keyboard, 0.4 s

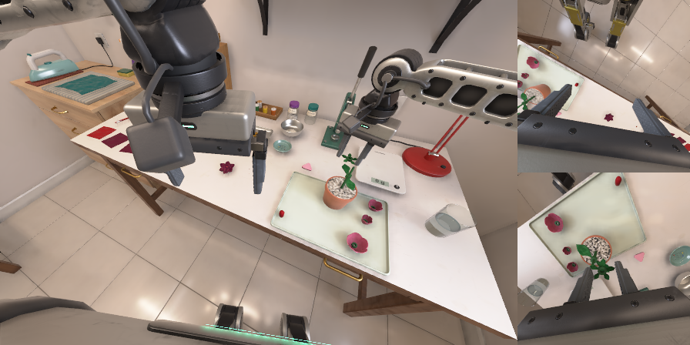R 246 323 341, 0 100 0, -76 0 65, 40. L -61 195 156, 0 100 0, -99 0 12, 110. Base. Camera 1306, 0 75 66, 100 0 0

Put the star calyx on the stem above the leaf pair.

R> d13 f4 s12 x3
